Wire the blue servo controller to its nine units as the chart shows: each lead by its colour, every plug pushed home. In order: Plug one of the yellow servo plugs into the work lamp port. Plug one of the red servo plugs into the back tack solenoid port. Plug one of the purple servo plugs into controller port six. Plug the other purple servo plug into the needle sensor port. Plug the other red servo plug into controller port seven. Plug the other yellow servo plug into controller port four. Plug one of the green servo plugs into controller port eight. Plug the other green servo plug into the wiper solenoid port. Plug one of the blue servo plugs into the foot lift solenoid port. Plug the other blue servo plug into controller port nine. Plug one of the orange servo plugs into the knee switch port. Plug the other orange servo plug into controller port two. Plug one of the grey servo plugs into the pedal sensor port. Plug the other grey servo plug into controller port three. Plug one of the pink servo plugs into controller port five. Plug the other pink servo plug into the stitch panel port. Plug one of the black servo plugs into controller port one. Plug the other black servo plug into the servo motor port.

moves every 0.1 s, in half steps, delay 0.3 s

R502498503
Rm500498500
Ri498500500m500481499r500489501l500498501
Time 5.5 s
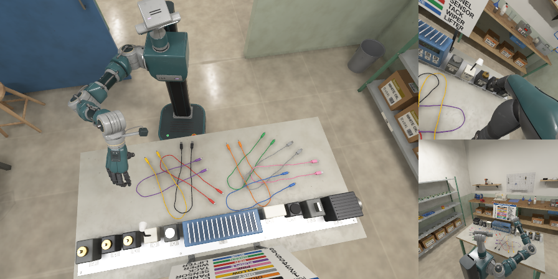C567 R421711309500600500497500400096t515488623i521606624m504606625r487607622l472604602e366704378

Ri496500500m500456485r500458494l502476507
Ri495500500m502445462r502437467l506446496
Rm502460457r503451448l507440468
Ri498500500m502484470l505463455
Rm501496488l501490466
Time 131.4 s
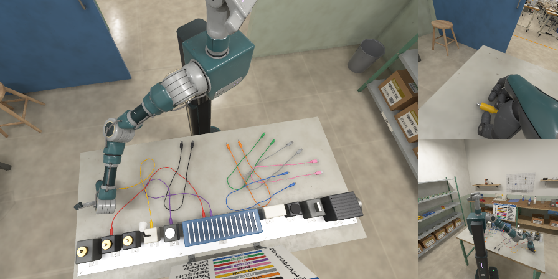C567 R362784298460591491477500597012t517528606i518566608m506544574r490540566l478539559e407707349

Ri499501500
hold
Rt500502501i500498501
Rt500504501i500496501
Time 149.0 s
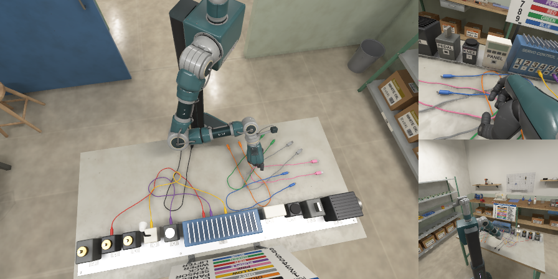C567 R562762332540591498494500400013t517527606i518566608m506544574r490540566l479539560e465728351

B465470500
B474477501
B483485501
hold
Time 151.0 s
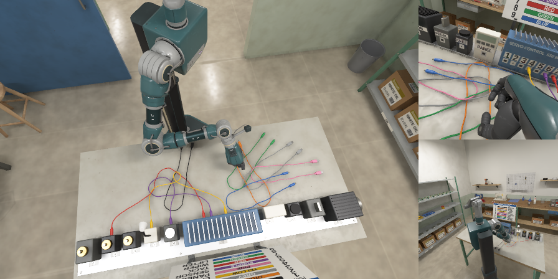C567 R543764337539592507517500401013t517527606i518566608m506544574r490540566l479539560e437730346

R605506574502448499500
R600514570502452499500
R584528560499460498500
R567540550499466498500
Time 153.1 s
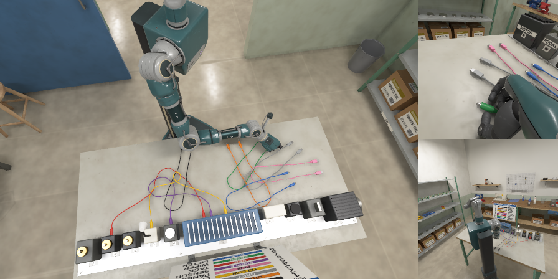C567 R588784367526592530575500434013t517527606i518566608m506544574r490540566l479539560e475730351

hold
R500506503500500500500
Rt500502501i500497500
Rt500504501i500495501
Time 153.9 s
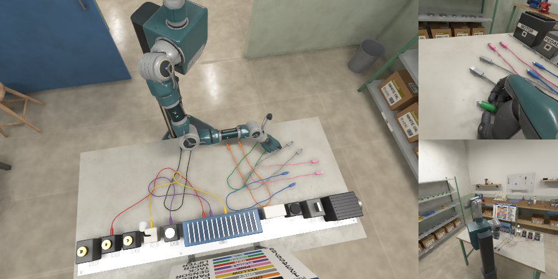C567 R588786367527591531575500434010t518529606i518563608m506544574r490540566l479539560e475731352

Ri500495500
Ri499500500
Rt500502499i500497498m500500499r500500499l500501499
Rt500507497i501494496m500500497r500500497l500500497
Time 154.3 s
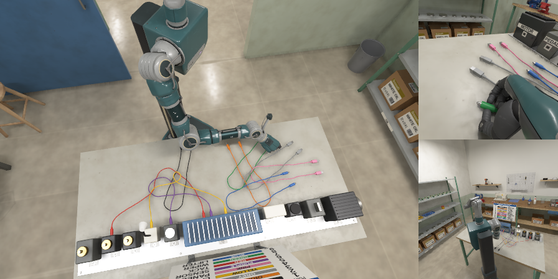C567 R588786367527591531575500434004t518532606i519558608m506544574r490540566l479539560e475731352

Rt501509496i502490495
Rt500508496m500500497r500500497l501500497
Rt500510496i502490496m500500497r500500497
Rm500500497r500500497l501501498
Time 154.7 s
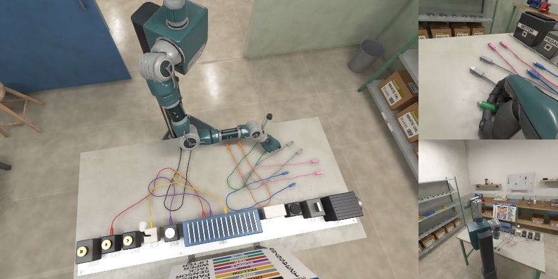C567 R588786367527591531575500434002t518534605i519557607m506544572r490540564l479539558e475731352

Rm500500497r500500497l500500498
Rm500500497r500500497l500500498
hold
Rm500500497r499501498l500501498
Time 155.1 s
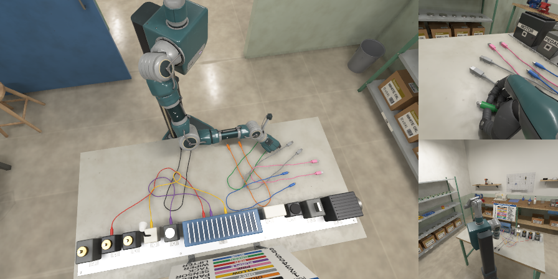C567 R588786367527591531575500434001t518534606i520556607m506544568r491540561l479540555e475731352

hold
hold
R498498501m500501498r500501499l500501499
R497490502
R498472501
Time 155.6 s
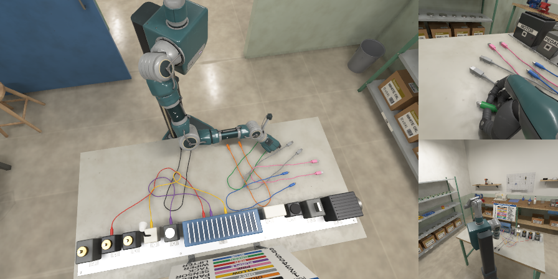C567 R588786367527591531575500434001t518534606i520556608m506544564r490540558l479540552e475731352

R496450501503500498500t501507496i500493496r500501499l500501499
R492424496508500491500t501504498i500496498e482488466
R487408492515500486500r500501499e471484457
R486392488521500482500i501495497r500502499e467482455
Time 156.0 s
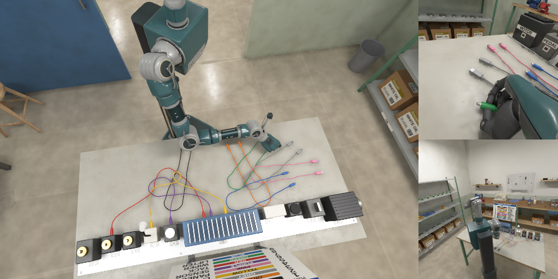C567 R588782367527591531575500434001t517534606i520556608m506545563r490541557l478541551e475731352

R484386489525500479500t501505497i501493497e463482457
R483384490523498478500t501507496i501492496
R482384489523498478500t501508496
R483382488525500479500t501509495i501491494
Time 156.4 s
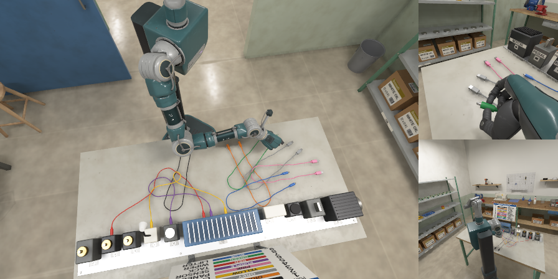C567 R586762365536584541575500434002t518534606i519557608m506545563r490543555l478542551e469728344

R482382489526500478500t501510495i502490494
R482384489526498478500t501508496i502492496e475474466
R482384489525498479500t501509495i502491495e478472467
R483382488523500478500t501506497i500494497e483474470
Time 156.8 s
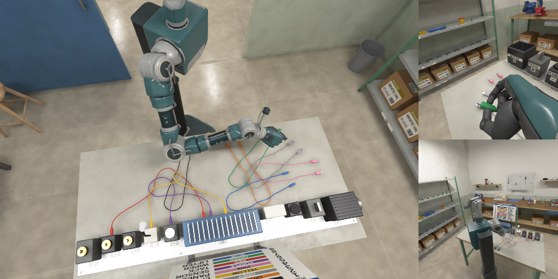C567 R583737363548569554575500434001t518534606i519556608m506545563r490544555l478542551e462724337

R483384490523500478500t501504498i500496498
R483382490525500479500
R483382490523500481500
R483382488518500484500i501494497
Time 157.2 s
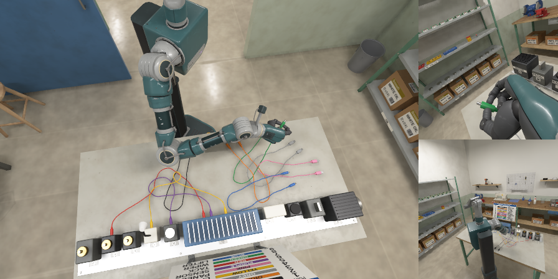C567 R579713360557550565575500434002t518534606i519556608m506545563r490544555l478542551e457719330

R482382489515498486500t501506497i501493496
R482382489510498490500t501507497i501492496
R482384489508500491500t501508496i501491495
R483382490507500492500t501509495i502490495e526454468
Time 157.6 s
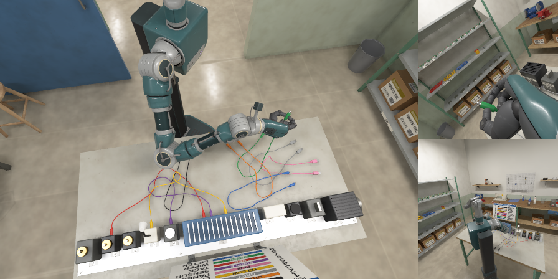C567 R576687357563532571575500434002t518534606i519557608m506545563r490544555l478542551e457715326

R483380490507500492500t501510495e528448467
R482380489507500492500
R482382489506500495500
R482382489506500495500
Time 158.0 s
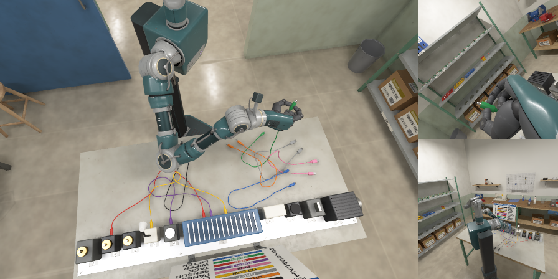C567 R573663354564524573575500434001t518534606i519556608m506545563r490544555l478542551e462708321

R483382490505500494500
R483382490507498492500
R481380492505498494500
R480382490506500495500
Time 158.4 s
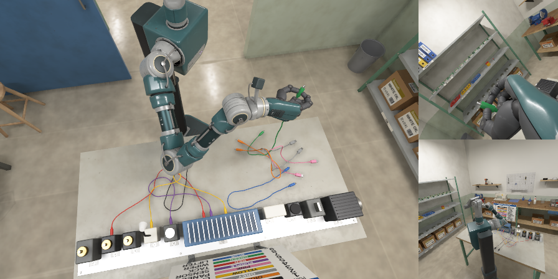C567 R569638351565518574575500434001t518534606i519556608m506545563r490544555l478542551e469696315

R480382490506502495500
R482382489507500492500
R483380490507500492500
R482382489505500494500
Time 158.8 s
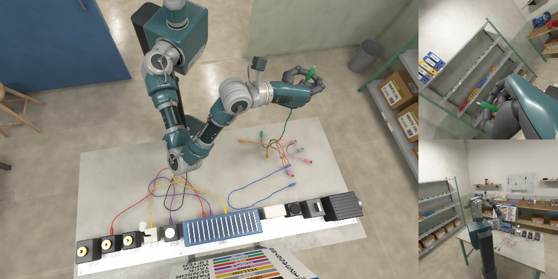C567 R566613348565512575575500434001t518534606i519556608m506545563r490544555l478542551e477682311

R480382490505500494500
R481386492506500495500
R484394492506502495500
R485408494504502495500
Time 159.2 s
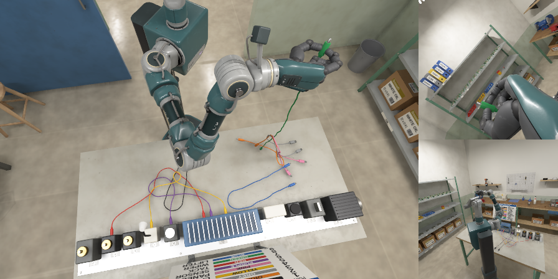C567 R562589345566506575575500434001t518534606i519556608m506545563r490544555l478542551e484666311

R486422495504500495500
R490438497
R494456499503500498500
R497476502
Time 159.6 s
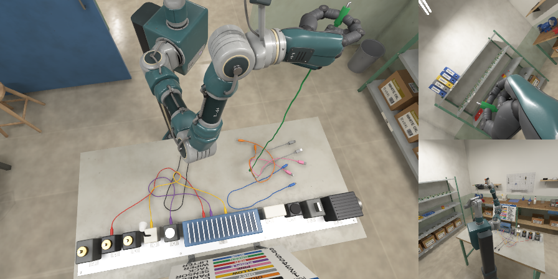C567 R559568342566501575575500434001t518534606i519556608m506545563r490544555l478542551e489649313

hold
R498498504t502507496i501493496
Rt501504498i500496498
Rt501504498
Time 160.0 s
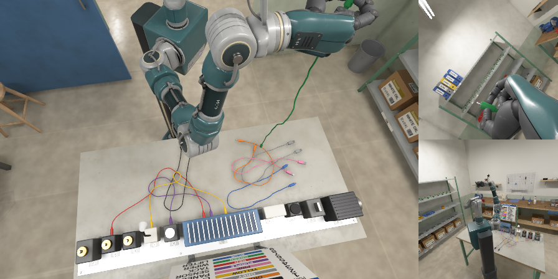C567 R558560341566499575575500434001t518534606i519556608m506545563r490544555l478542551e490642315

hold
R499498508
hold
hold
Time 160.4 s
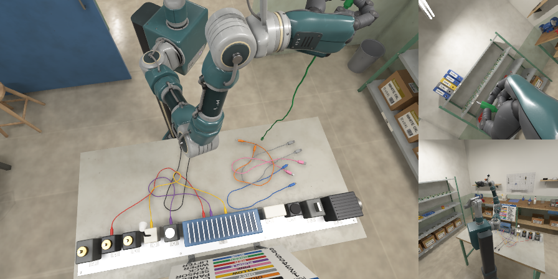C567 R558560341566498575575500434002t518534606i518557608m506545563r490544555l478542551e490642315

hold
hold
B501501498
B504505489
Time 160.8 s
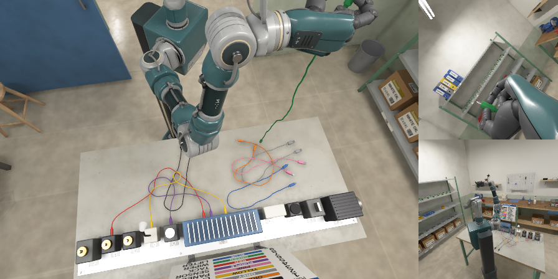C567 R558560342566498575575500434002t518534606i518557608m506545563r490544555l478542551e490642315

B509512474
B516519457
B521525444
B525528434
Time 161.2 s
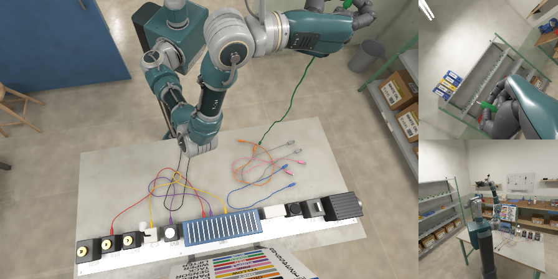C567 R557560340567498574574500433002t518534606i518557608m506545563r490544555l478542551e490642315

B527531429
B528531427
B526530430
B523526438
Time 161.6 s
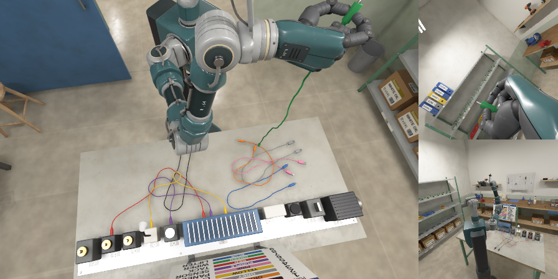C567 R555560330579498562562500421002t518534606i518557608m506545563r490544555l478542551e484642315

B518521449
B513515463
B507509480
hold
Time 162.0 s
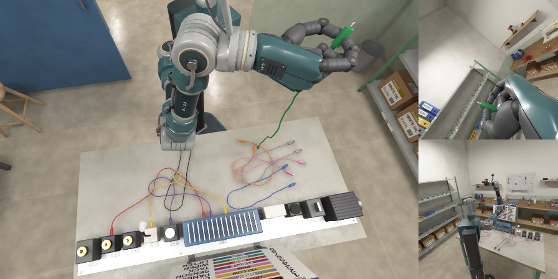C567 R548560317589498545545500411002t518534606i518557608m506545563r490544555l478542551e476642317

hold
hold
hold
hold
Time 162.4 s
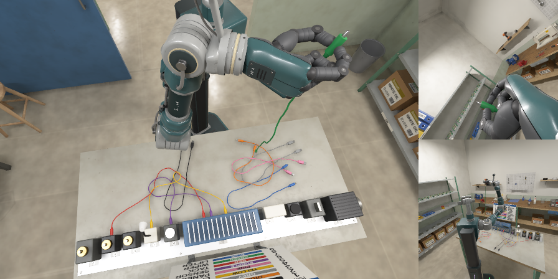C567 R546560314591498541541500409002t518534606i518557608m506545563r490544555l478542551e472642318

hold
hold
hold
hold
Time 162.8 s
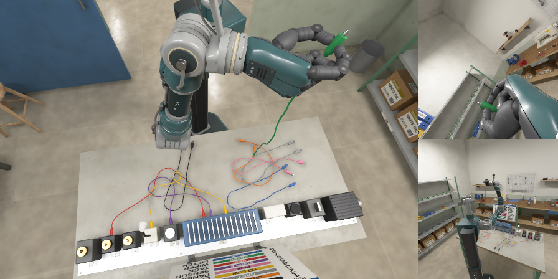C567 R546560314591498541541500409002t518534606i518557608m506545563r490544555l478542551e473642318

hold
hold
hold
hold
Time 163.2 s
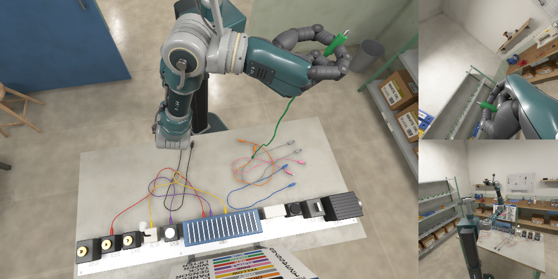C567 R546560314591498541541500409002t518534606i518557608m506545563r490544555l478542551e473642318

hold
hold
hold
hold
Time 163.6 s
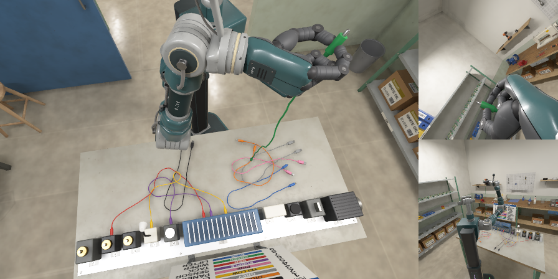C567 R546560314591498541541500409002t518534606i518557608m506545563r490544555l478542551e473642318

hold
hold
R488516514498500504500
R472536523496500508500
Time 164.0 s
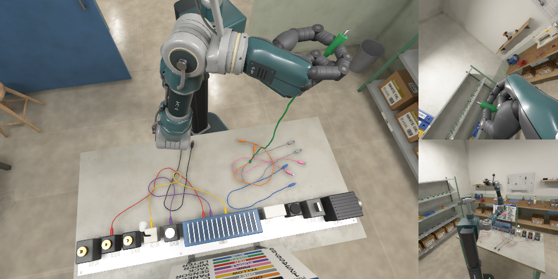C567 R546560314591498541541500409002t518534606i518557608m506545563r490544555l478542551e473642318

R454558532494500512500
R443572540494500515500t500505498i501494497
R436584545493500518500t500506497i502493496
R436590548492500519500t500507496i502492495
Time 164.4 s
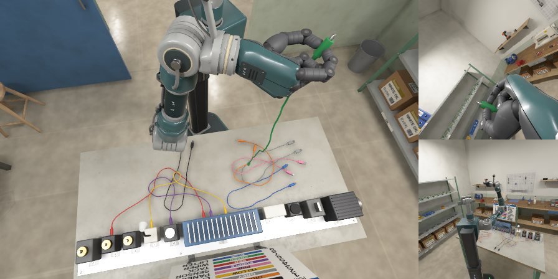C567 R542565317591502541541500409002t518534606i518557608m506545563r490544555l478542551e470644318

R436594548491498522500t501508496i502491495
R435596546489498523500t501509495i501490494
R437598539489500523500
R441602531491500524500
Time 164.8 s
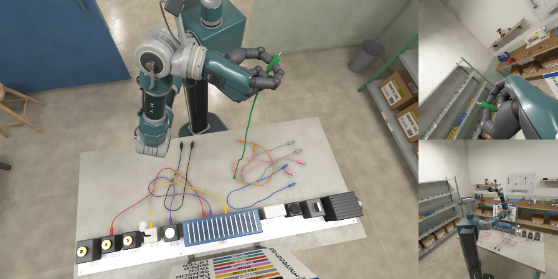C567 R528583325591515540540500408002t518534606i519556608m506545563r490544555l478542551e457655317

R454608512492500526500
R468614491491502529500e445566533
R479616475493504530500e459568533
R483616470493506530500e463568535
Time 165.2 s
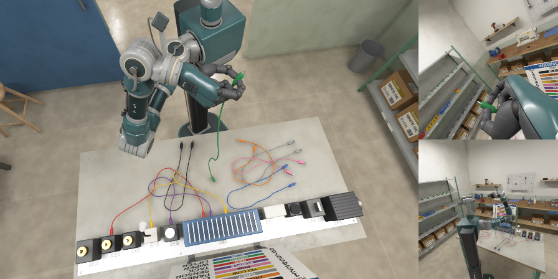C567 R515605332587531538540500408001t518535606i519556608m506545563r490544555l478542551e440666322

R485616469493506530500e473566535
R485614469493504530500
R486614468494504529500
R485616466494506529500
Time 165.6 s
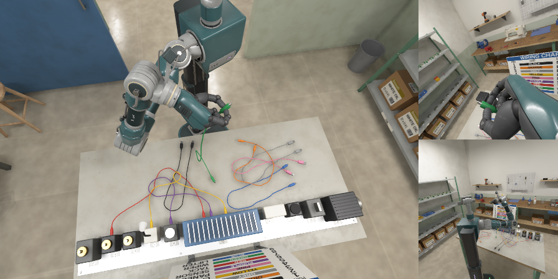C567 R510630326580550533536503407001t518535606i519556608m506545563r490544555l478542551e431680329

R485616466494506529500e460542550
R486614468494508529500e454532552
R486614468494510529500
R485614469496514528500
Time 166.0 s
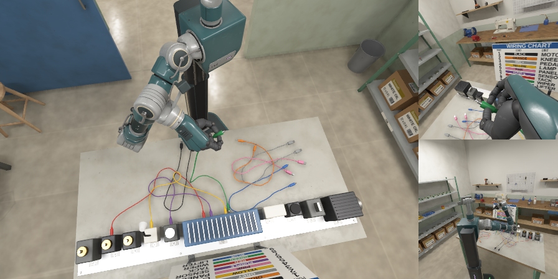C567 R506655318569567528532506405001t518535606i519556608m506545563r490544555l478542551e427693337

R483614473499524523500
R479610478502536519500
R477604482501546514500
R478598487503552510500
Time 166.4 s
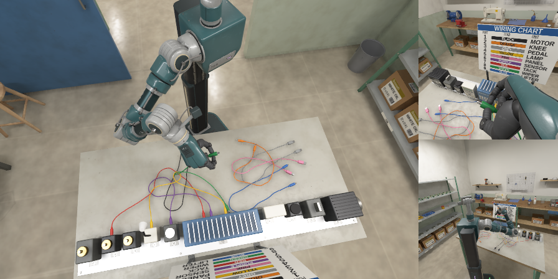C567 R502680311557580521523509403001t518535606i519556608m506545563r490544555l478542551e419700346

R479594488503556508500
R479592488503556508500
R479590488505556506500
R478588491505556504500
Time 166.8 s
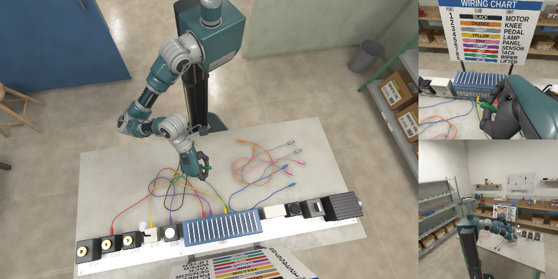C567 R497702306554584505489512401001t518535606i519556608m506545563r490544555l478542551e417709358

R478586491505554504500
R478588491505554504500
R480588490505556504500
R480588490505556504500
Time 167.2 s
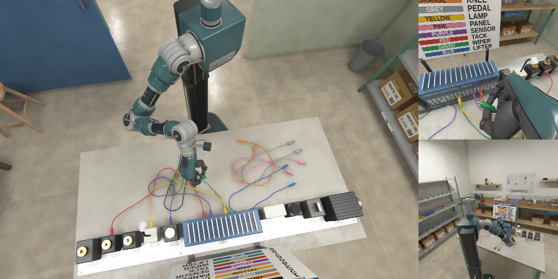C567 R492721303549586487451515414001t518535606i519556608m506545563r490544555l478542551e419717366

R480588487507554502500
R479590485506554501500
R479592485506554501500
R481592484506552501500
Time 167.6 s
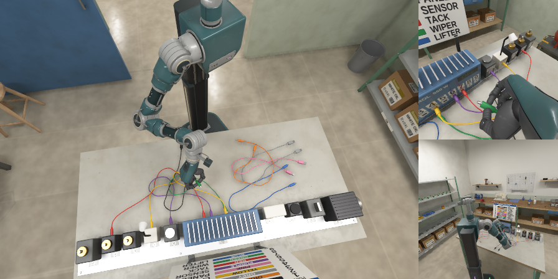C567 R487739299539588473422516440001t518535606i519556608m506545563r490544555l478542551e427726373

R487590475504546499500
R492586466504536499500
R497572460502520499500
R501556462500508500500
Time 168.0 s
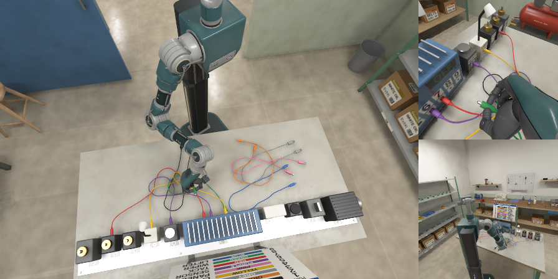C567 R482759295527590465405518474001t518535606i519556608m506545563r490544555l478542551e438733377

R503538470
R505524479e508494481
R503512490
Rt500506497i502493496
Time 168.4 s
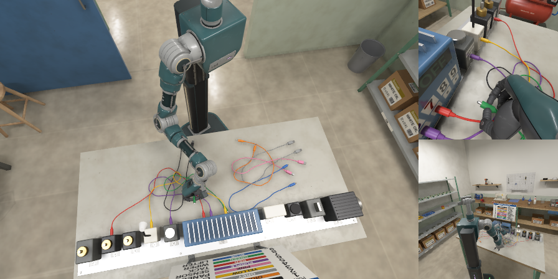C567 R482774287523590463403519487001t518535606i519556608m506545563r490544555l478542551e447736375

Rt500503499i501495498
hold
Ri500495497
hold
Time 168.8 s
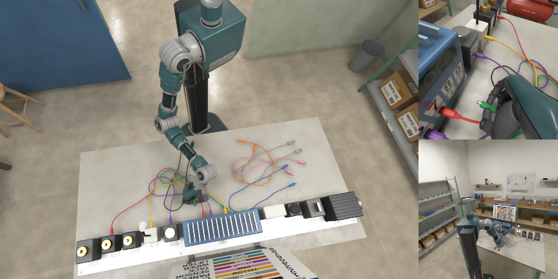C567 R482776284523590463403519486001t518535606i519556608m506545563r490544555l478542551e448735373

R500498500
hold
hold
hold
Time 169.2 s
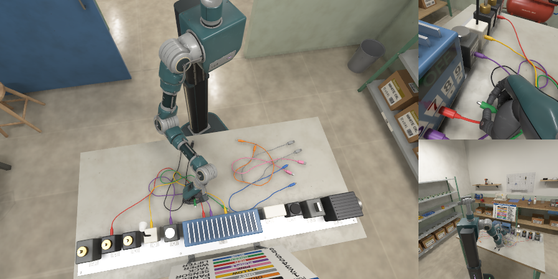C567 R482776284523590463403519486002t518534606i519556608m506545563r490544555l478542551e448735373

R494500499500492503500
R488502497499482508500
R480504493497472512500
R476506491494466515500
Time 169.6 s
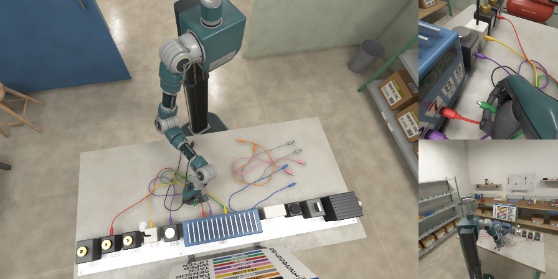C567 R482776284523590463403519486002t518534606i519556608m506545563r490544555l478542551e448735373

R474508489494462515500
R476508491494462515500
R480510493492468513500
R485516496494476509500e463484500
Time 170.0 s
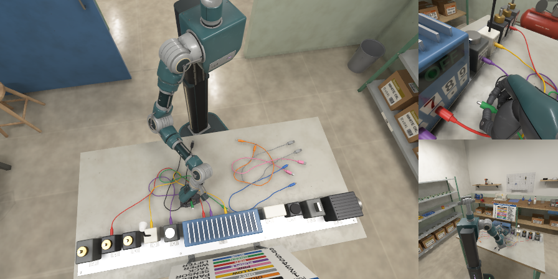C567 R478778282522591465407510466002t518534606i519556608m506545563r490544555l478542551e441733373

R492520499496486505500
R497522500
R501514502
hold
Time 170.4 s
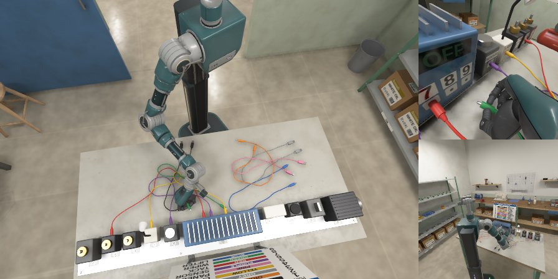C567 R474781280522592466416501447002t518534606i519556608m506545563r490544555l478542551e432730374

hold
hold
R500500503
R500504503
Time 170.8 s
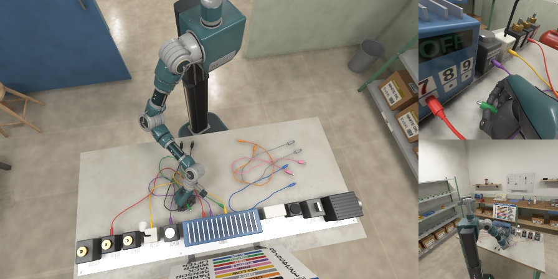C567 R474783280522592466416500446002t518534606i519556608m506545563r490544555l478542551e432730374

R500508503497500500500
R502508503
R501508504
R500508503
R500510503
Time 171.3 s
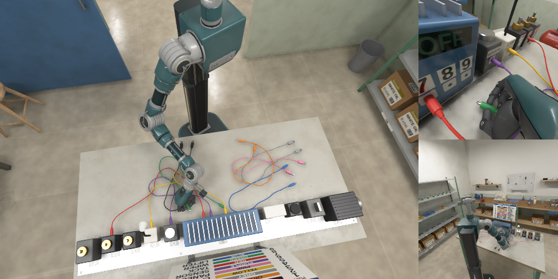C567 R474785280522591465416500446002t518534606i519556608m506545563r490544555l478542551e432730375

R500498503t499504498
Ri501494497
hold
hold
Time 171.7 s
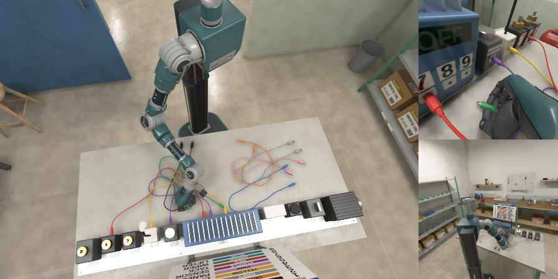C567 R474786280522591465416500446002t519534606i519556607m506545563r490544555l478542551e433730375

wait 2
R501498502i501495497
R501496502t500501499i500498499
R501494502t500499500i500501500
R500488503t500498500i500501500
